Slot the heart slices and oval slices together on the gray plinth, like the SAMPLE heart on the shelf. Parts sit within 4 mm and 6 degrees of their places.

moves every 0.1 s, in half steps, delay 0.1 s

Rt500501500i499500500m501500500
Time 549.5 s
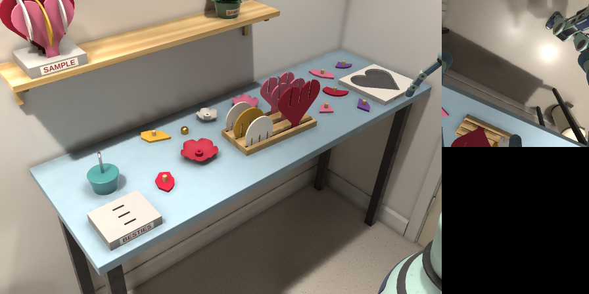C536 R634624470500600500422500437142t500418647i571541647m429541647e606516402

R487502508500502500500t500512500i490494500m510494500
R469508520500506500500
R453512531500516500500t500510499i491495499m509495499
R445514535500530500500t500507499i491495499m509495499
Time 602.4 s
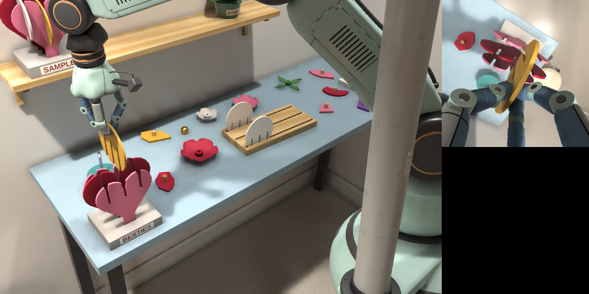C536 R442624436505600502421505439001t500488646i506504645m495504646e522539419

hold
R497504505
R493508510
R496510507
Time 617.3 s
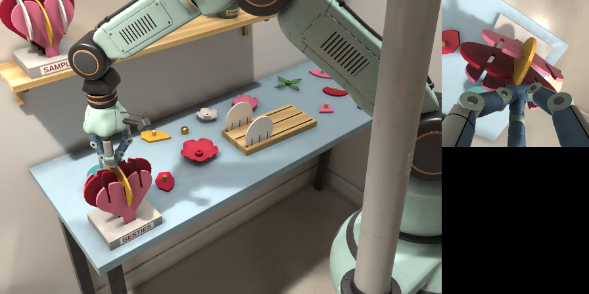C536 R443647438500600500422500438000t500496645i505505646m495505647e518545421

hold
hold
R500496500
R502486501
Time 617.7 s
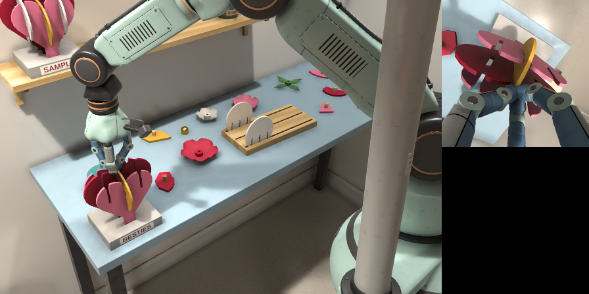C536 R443650437500600500422500438000t500496645i505505646m495505647e517546421

R510482507
R518484512i468480469
R514492512
hold
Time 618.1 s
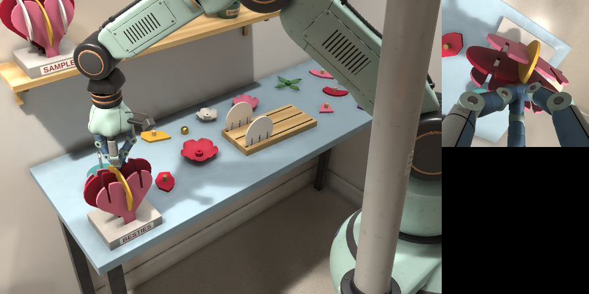C536 R445647439500600500422500438000t500496645i505505646m495505647e519543422

R500500500
hold
Rt500510493i482488485m520487483
Rt500521482i508503500m492503500
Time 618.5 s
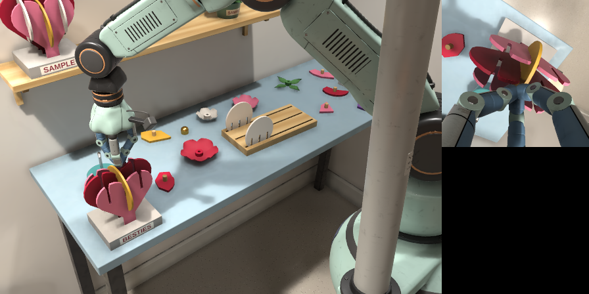C536 R445646439500600500422500438000t500496645i505505646m495505647e520543422

Rt500526478m492503500
Rt500526478i508503500m491503500
Rt500521475i509502500m491502499
Rt500510481
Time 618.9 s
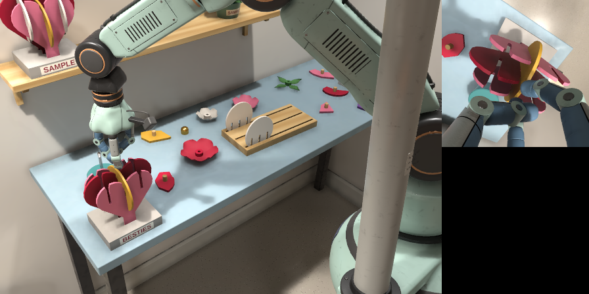C536 R445646439500600500422500438019t500521624i513508646m487508647e520543422

Rt500505482
Rt500501493
Rt500500496
Rt500500496
hold
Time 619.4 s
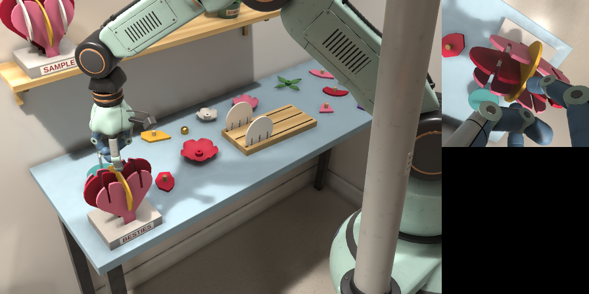C536 R445646439500600500422500438033t500528606i520511647m481512647e520543422

Rt500500497
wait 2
Rt500500501
hold
R500502500
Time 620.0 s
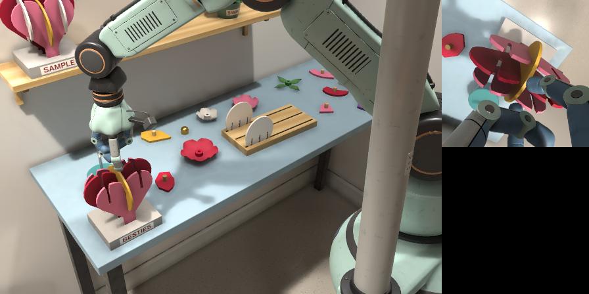C536 R445646439500600500422500438033t500528602i520511647m481512647e520543422

hold
hold
hold
hold
R500512500
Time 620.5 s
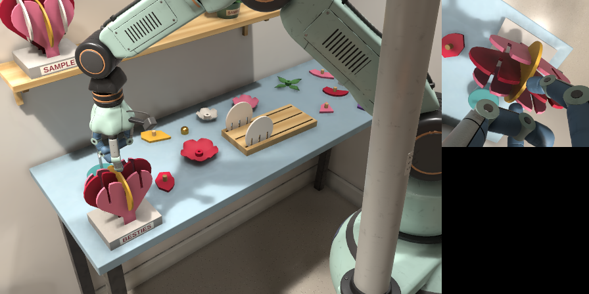C536 R445647439500600500422500438033t500528602i520511647m481512647e520543422

R501522498
R500526500
R497522501
R499524502
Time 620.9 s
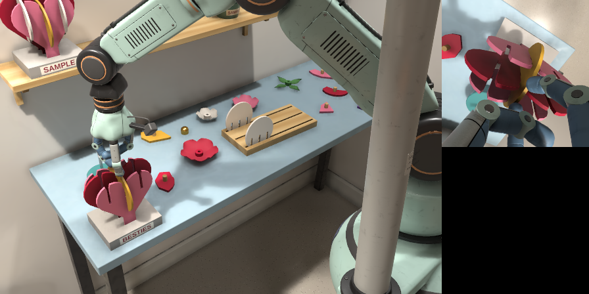C536 R445650439500600500422500438033t500528602i520511647m481511646e519544422

R500524500i499501500m499500501
R500524500
R500524500m498501502
R502520501i498502501m497501502
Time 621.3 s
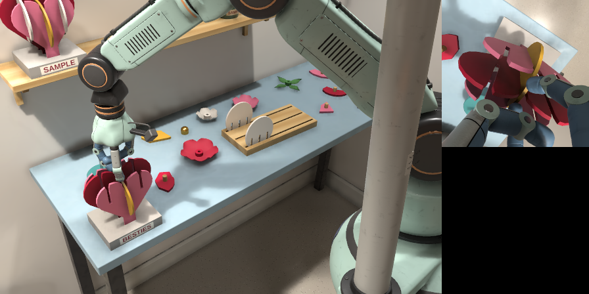C536 R445654439500600500422500438033t500528602i520511646m480511646e518546423

R503522499m498503502
hold
Ri501501501m501501500
Ri502501502m502502501
Ri503502502m503502501
R502518501
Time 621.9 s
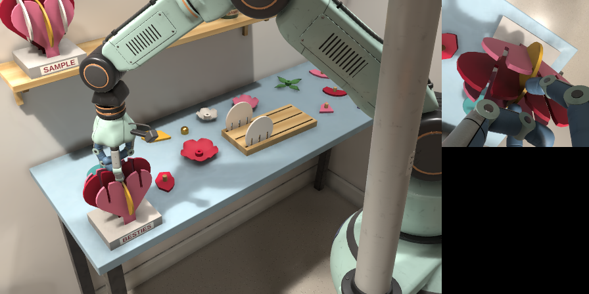C536 R445654439499600500422499438033t500528602i519511645m479510646e518546423

R502508501i500501501m501501501
R503492499t500499500i500501500m498500500
R503472499t500497502i502501500m496501500
R506454506t500488514i504502500m495502500
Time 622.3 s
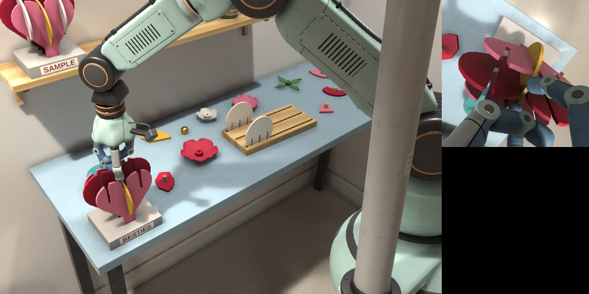C536 R445654440499600500422499438033t500528602i520511646m480511646e518546423

R531456528500502500500t500477527i502501500m498502500
R556470552500506500500t500469532i498499500m502500500
R570482564500516500500t500473524i498499500m504499500
R572490565500526500500t500475516
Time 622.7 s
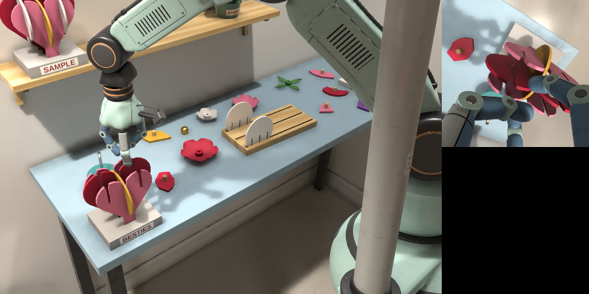C536 R451645445500600500420500439022t500506629i522512646m477513646e524539425

R565494558501532498500t500483509
R557496551501536498500t500489505
R554498548500538500500t500495502
R554498548500538500500t500497501
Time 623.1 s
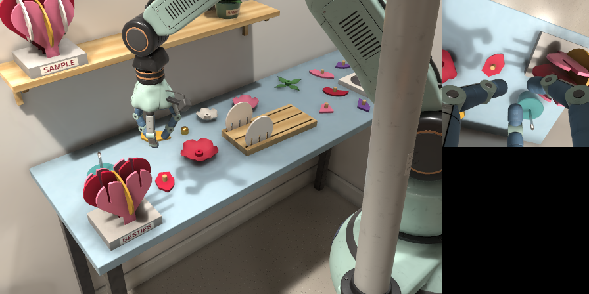C536 R466643458500600500409500459028t500480645i520512646m480512646e533533429

R554500548499536497500
R554500548501536498500
R554500548500538500500
R554498548500538500500
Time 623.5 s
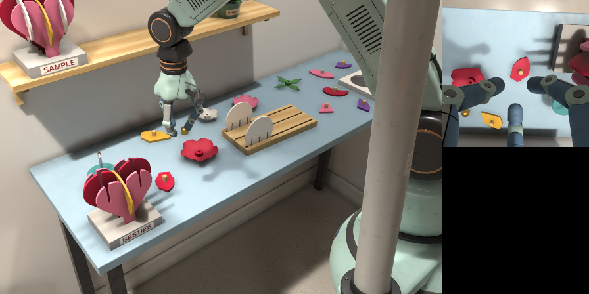C536 R476643467500600500402500482030t500478646i520512646m480512646e539531433

R554498548501536498500
R554502548501536498500
R552502547500536500500
R552500547500536500500
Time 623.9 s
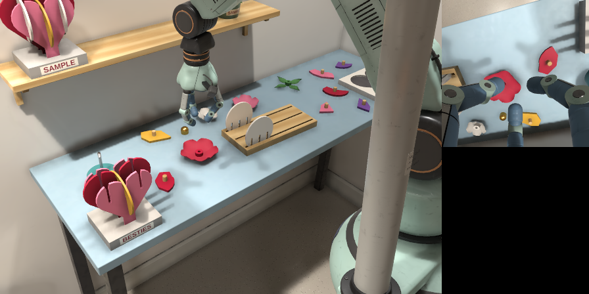C536 R489643480500600500401500514030t500477646i520512646m480512646e545529437

R552502547501536498500
R554504548501536498500
R552504547500536500500
R554506548500538500500
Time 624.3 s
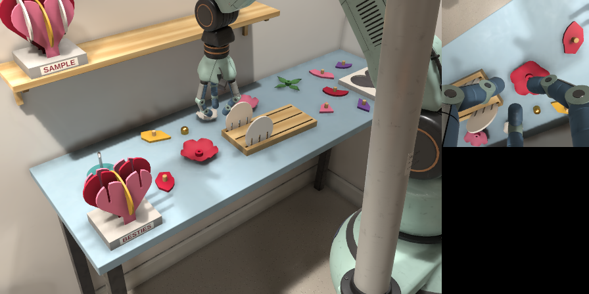C536 R501643490500600500408500540030t500477646i520512646m480512646e549528441

R554508548501538498500
R554510548501538498500
R552512547500536500500
R552518547500534500500
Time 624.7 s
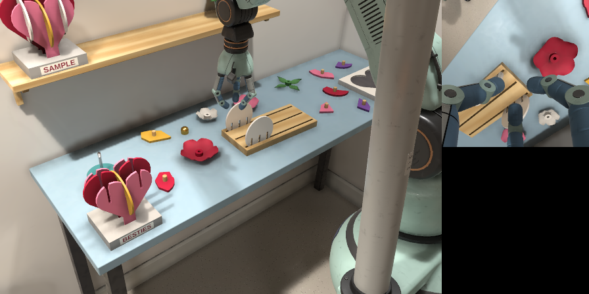C536 R513645501500600500424500565030t500477646i520512646m480512646e553529446

R560528555501534498500
R565538558501530498500
R554550548500516500500
R539556536502506501500
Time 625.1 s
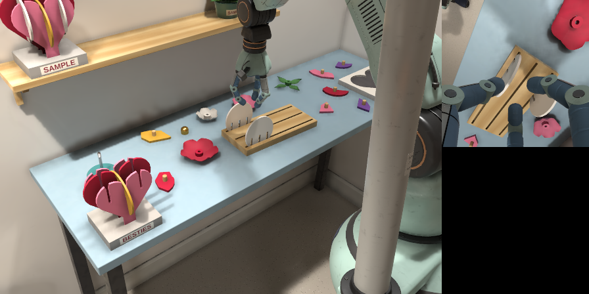C536 R525651512500600500442500581030t500477646i520512646m480512646e557533453

R523550520
R509536508
R502520501
R500506500
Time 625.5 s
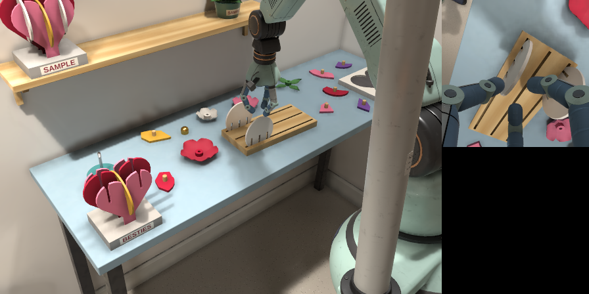C536 R531661518500600500444500583030t500477646i520512646m480512646e557539460

hold
hold
R502518501t500504500i497498500m504498500
R502534501
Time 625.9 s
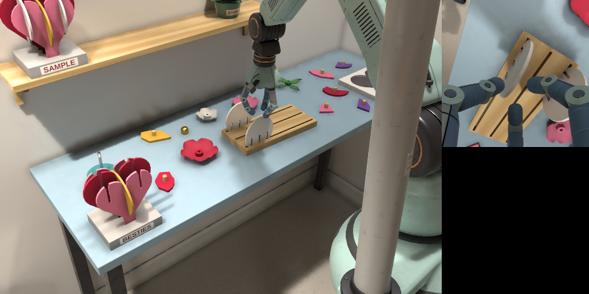C536 R531662518500600500444500583030t500477646i520512646m480512646e557539460

R502534501t500504500i497498500m504498500
R500526500t500504500i497498500m504498500
R500514500t500504500i497498500m504498500
Rt500504500i496498500m504497500
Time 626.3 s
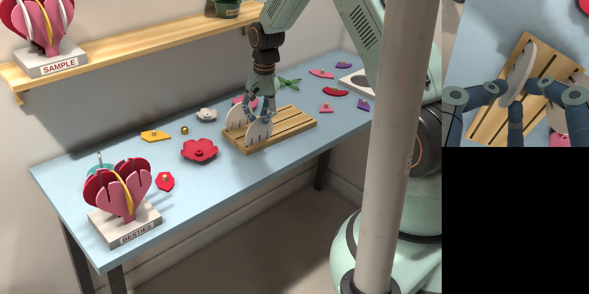C536 R531669518500600500444500583021t500482646i517510646m484509647e556543463

R500500500t500504500m504497500
Rt500504500i496498500m504497500
Rt500504500i496498500m505498500
Rt500499500i496498500m501500500
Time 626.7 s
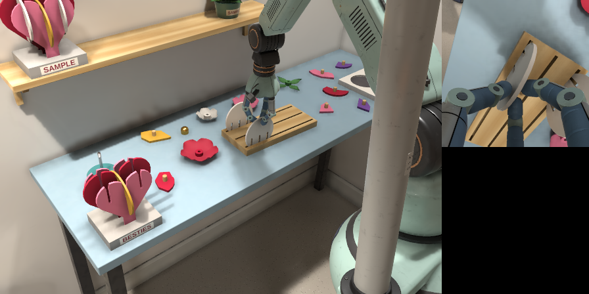C536 R531669518500600500444500583011t500487646i513508646m489506647e556543463

Ri496498500m499500499
Ri496497500
Ri496497500m499500500
Ri498498500
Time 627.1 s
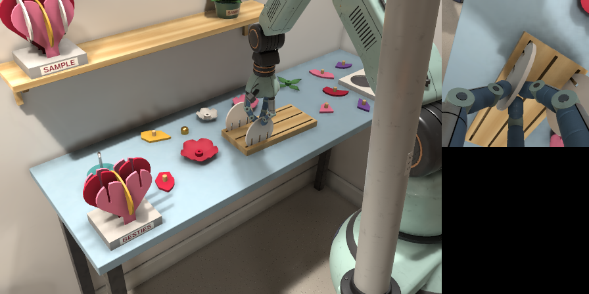C536 R531669518500600500444500583009t500486647i509506647m489506646e556543463

Rt500505497i495497496m506497497
R500498500t500511495i490493492m512493493
R500492500t500514493i486491490m515491490
R500482500t500512494i488491492
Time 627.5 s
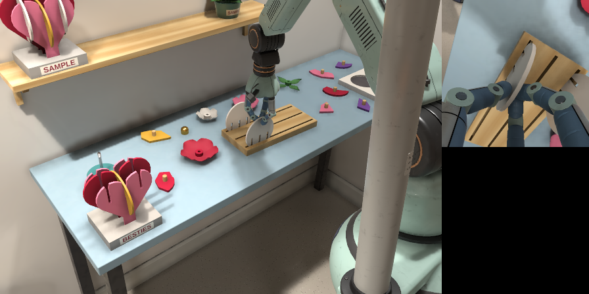C536 R531669518500600500444500583004t500487646i506505646m491505645e556543463

R500466500i489491492
R500448500
R500430500
R500424500498500499500
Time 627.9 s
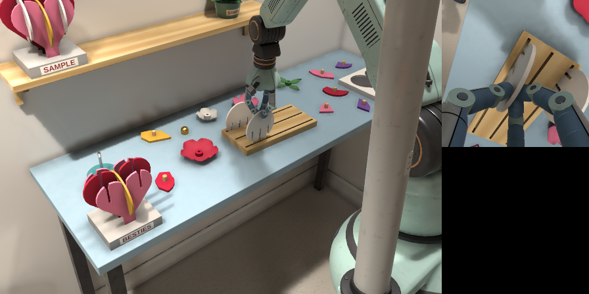C536 R531662518500600500444499583001t500488645i505504645m493505644e557539460

R500450500
hold
hold
hold
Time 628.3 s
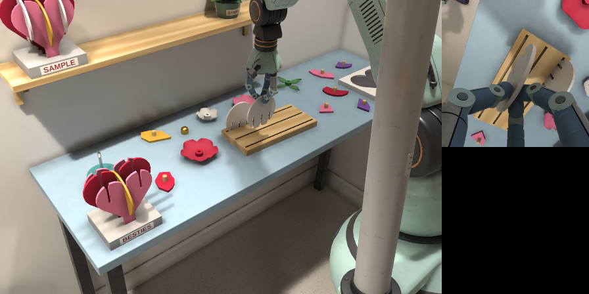C536 R531652518500600500444500583001t500488645i505504645m493505644e559534456

R498476499
R494450494
R482430483500492500500
R469422472500484500500i490490492
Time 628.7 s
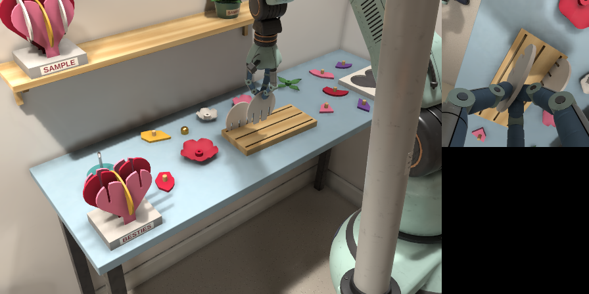C536 R531646517500600500444500583001t500488645i505504645m493505644e560532454

R458430462500474500500
R452444456498466499500
R451462455498464499500
R450470457498462499500
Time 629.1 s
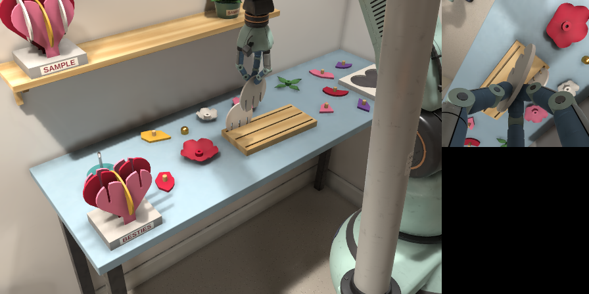C536 R523632510500600500430500571001t500488645i505504645m494505644e560525444

R449476454498462499500
R446480452498462499500
R446484452500462500500
R448488453500464500500
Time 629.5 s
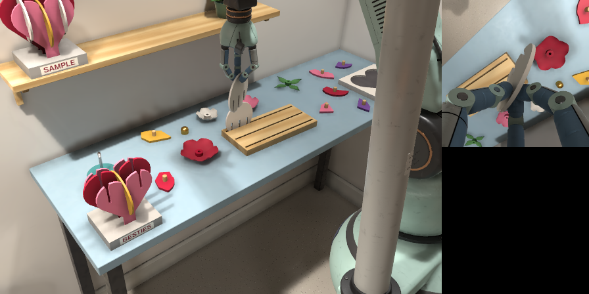C536 R511626499501600500413501548001t500488645i505504645m494505644e558523438

R447492450498464499500
R447494450498462499500
R446496452500462500500
R446498452500464500500
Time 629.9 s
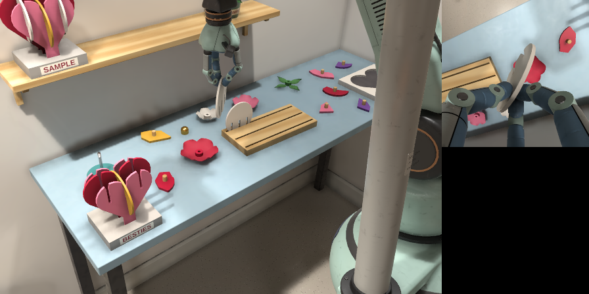C536 R500624488502600500403502522001t500488645i505504645m494505644e554523434

R446498452498464499500t499512494i491490493
R446500452498462499500
R444500450500462500500
R446500452500464500500
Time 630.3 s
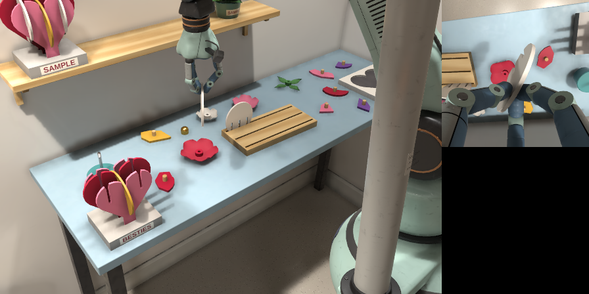C536 R488624478503600501400503494001t500488646i505504645m494504644e550523431

R447500450498464499500
R447500450498462499500
R444500450500462500500
R444500448500462500500
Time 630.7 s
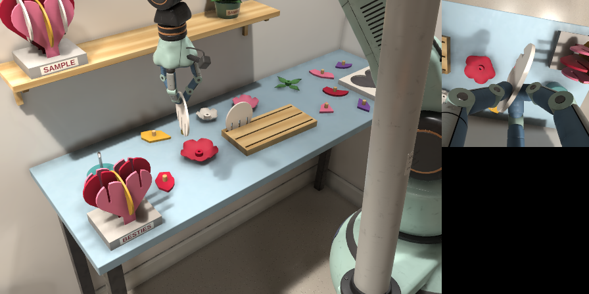C536 R476623467504600502406504467001t500488646i505504645m494504644e544525428

R439500444498464499500
R434500441498468499500
R430502436499478502500
R431502437499488502500
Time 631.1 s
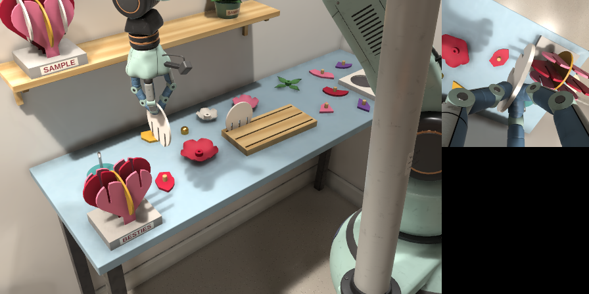C536 R463623455504600502418505443001t500488646i505504645m494504644e536529425

R444502448
R460502463
R479504481
Rt499513493i492489493m511493493
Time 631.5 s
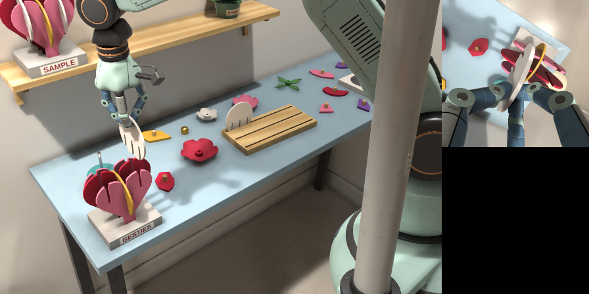C536 R451624443504600502421505439001t500488646i505504645m494504644e529534421

R500502500
hold
hold
R499498504500504500500
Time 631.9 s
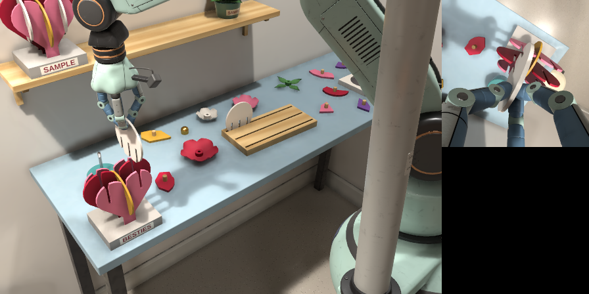C536 R450624443503600502421504439001t500488646i506503645m494504644e528534421

R499498509500508500500
R500500507500508500500
R501502503
R500502500
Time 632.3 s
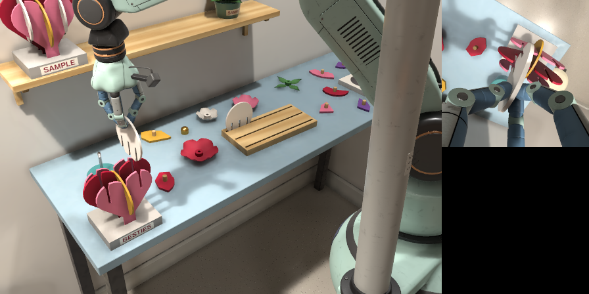C536 R450624444504600502419504442001t500488646i506503645m494504644e528535421

hold
hold
R499508502
R499518502
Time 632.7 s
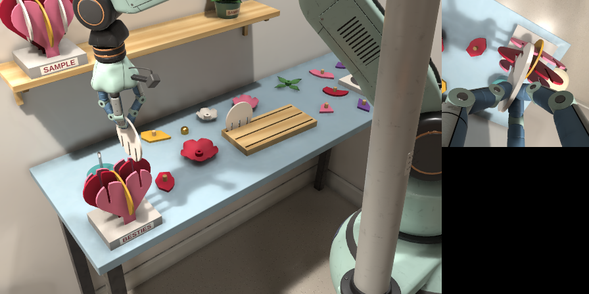C536 R450625444503600502418504442001t500488646i506503645m494504644e528535421

R500524500
R500526500
R500526500
R500526500
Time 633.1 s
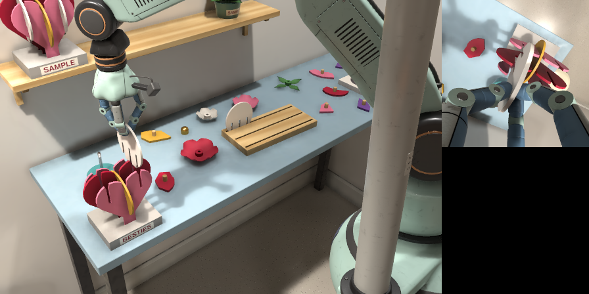C536 R450630444503600502418504442001t500488646i506503645m494504644e526536422

R500526500
R500522500
R500512500
hold
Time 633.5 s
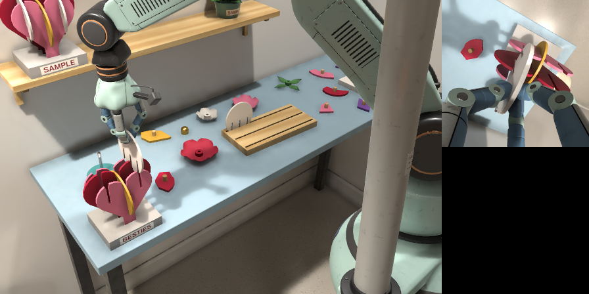C536 R450635444503600502418504442001t500488646i506503645m495504644e525538422

R500504500
hold
Rt499510495i494493496m508495495
R500502500t500503498i498497498m503498498
R500500500t500499500i501500500m499500500
R501498498t500497500i503501500m497501500
R501494498t500497500i503502500m497502500
R500478500499498502500i502501500
R500464500498496503500
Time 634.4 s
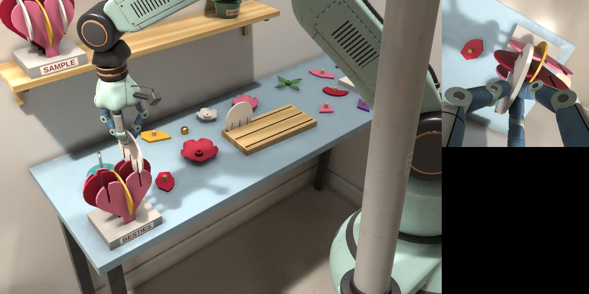C536 R450634444504600502418504442007t500485646i509505645m492506644e525538422

R504464501498494503500i504502500m497501501
R507474500497492505500i504503501m496501502
R504486501498494503500i504502501m495501502
Rt500499501
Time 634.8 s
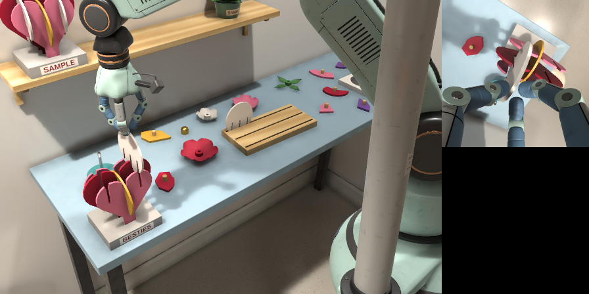C536 R450627444500600500421501439013t500484646i512507646m489507645e529534422

hold
R498500499i501501500
hold
Rm499501500
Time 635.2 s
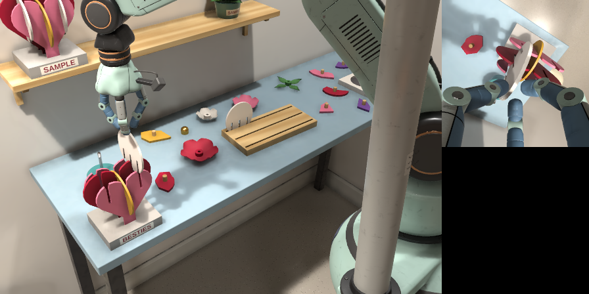C536 R450627444500600500421500438017t500483647i514508646m486508646e529534422

Rt500505500i496498501m504498501
Ri496498500m504498500
Rt500506500i496497500m504497500
Rt500506500i495497500m505497500
Rt500505500m505497500
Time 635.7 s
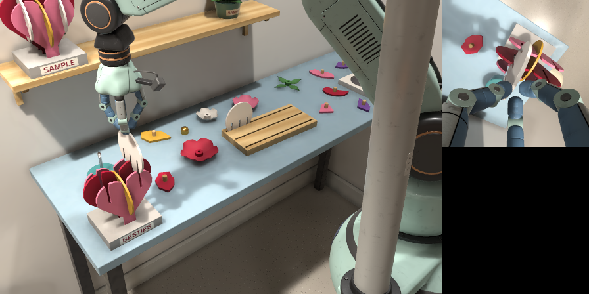C536 R450627444500600500421500438009t500488647i511506647m489506647e529534422

Rt500506500i495497500m505497500
R500504500t500501499i498499499m502499499
R503512499t500505498i494496497m506497497
R504518501t500505497m506496496
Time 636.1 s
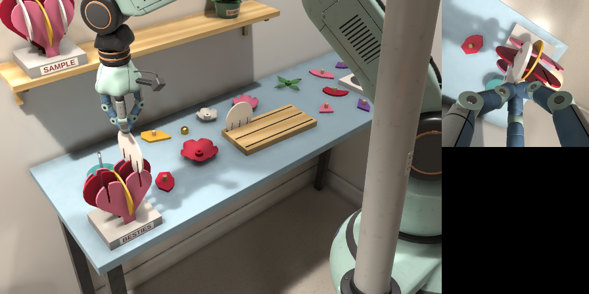C536 R450627444500600500421500438000t500492647i507504648m493504648e529534422

R509520504i494497497
R511528505t500510495i489494493m510494494
R508534503t500520488i476487482m522488484
R503536502t500528480i467481469m532482471
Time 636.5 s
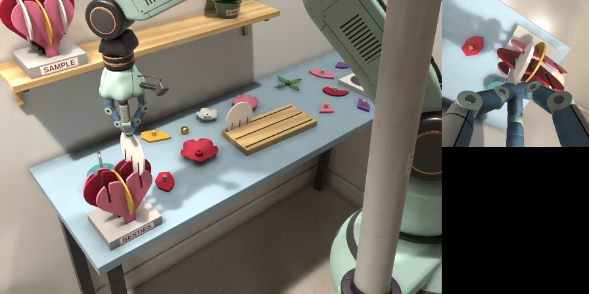C536 R452630444500600500421500438000t500493647i507504647m495503645e529534422

R500538500t500528480i467481469
R501542498
R501544498
R500536500
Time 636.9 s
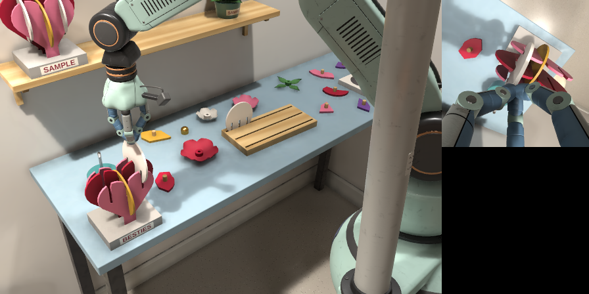C536 R452636445500600500421500438000t500494646i505503646m495503645e528536423

R500524500
hold
hold
hold
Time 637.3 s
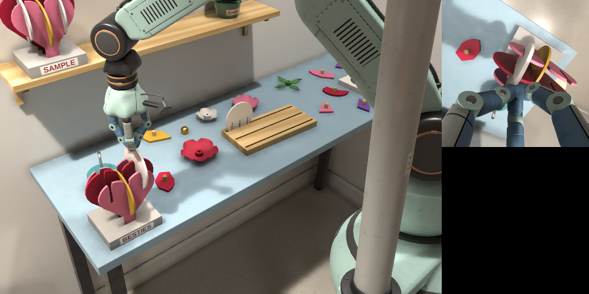C536 R452640445500600500421500438000t500494646i505503646m495503645e526537424

R499524502
R498538503
R499544502
R502540501
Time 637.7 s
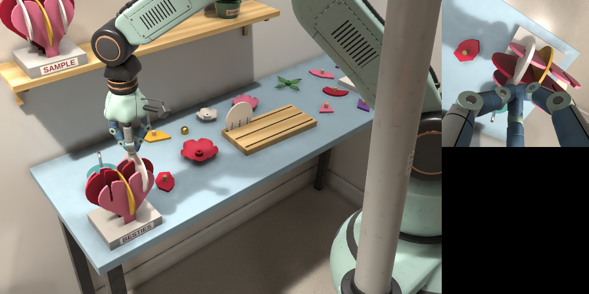C536 R452643445500600500421500438000t500494646i505503646m495503645e525538424

R502530501
hold
hold
hold
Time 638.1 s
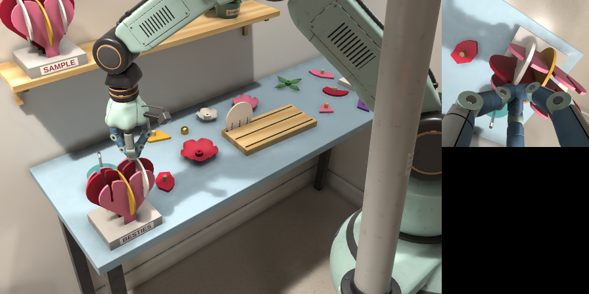C536 R452647445500600500421500438000t500494646i505503646m495503645e524540425

R501502498t500524483i471483473m528484475
R503496499t500508492i487492488m513493489
R507492504t500490499i507504498m493504499
R510490509t500483501i514508501m485508502
R510494509i513508502
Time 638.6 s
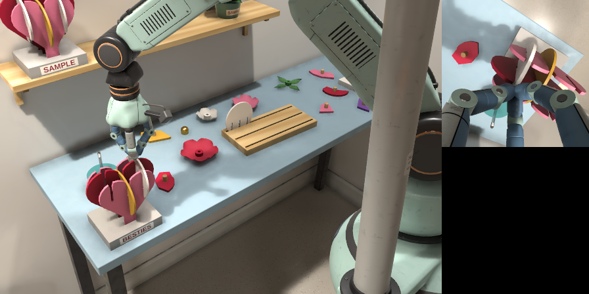C536 R453646446500600500421500438003t500489645i508504644m493504643e524539425

R509500508
R507502504m496503501
hold
hold
